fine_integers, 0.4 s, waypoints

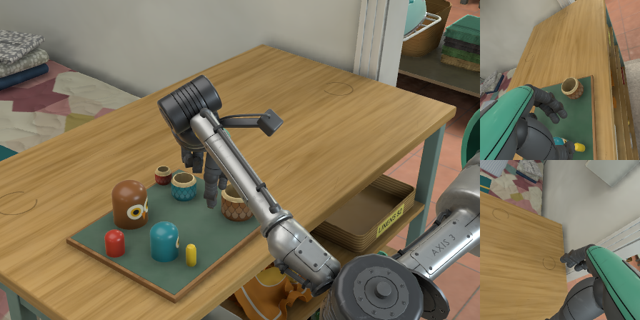R 594 16 355, 0 0 -100, 100 0 0, 96, tips 15 -12 123, 21 106 124, 4 106 125, -13 107 122, -28 104 102. L 341 513 165, 0 0 -100, -83 55 0, 35, tips 15 -21 124, 23 -71 126, 6 -71 125, -10 -40 66, -21 -39 60. Camera -470 880 753, 77 -39 -52, -44 -90 3
59421,1559,35456,-22208,-22213,10,9600,1492,-1201,12307,2112,10562,12425,393,10631,12533,-1256,10666,12163,-2816,10434,10224,34110,51302,16451,-14832,27690,-52,3478,1516,-2081,12395,2340,-7053,12562,616,-7066,12534,-1017,-4048,6622,-2128,-3914,5966

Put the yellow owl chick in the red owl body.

59375,1547,35508,-22205,-22210,15,9600,1492,-1200,12307,2112,10562,12425,393,10631,12533,-1256,10666,12164,-2816,10434,10224,36507,54298,8452,-10910,29388,-88,3238,1466,-2240,12377,2376,-7055,12518,638,-7048,12488,-1021,-4057,6613,-2102,-3915,5990
